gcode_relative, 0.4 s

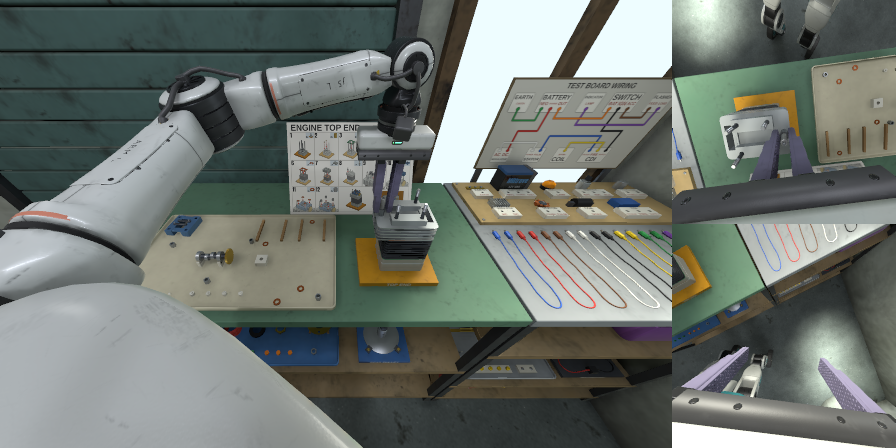R 405 -302 299, 0 0 -100, 0 -100 0, 128. L 529 184 202, 0 0 -100, -57 82 0, 17. Base. Head 34 42. Camera 139 47 505, 62 42 -67, 56 -83 0

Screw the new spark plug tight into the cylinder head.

T2 G91 G1 X0.1 Y0.3 Z0.1 A0.2 B-0.1 C-0.1 S31.5
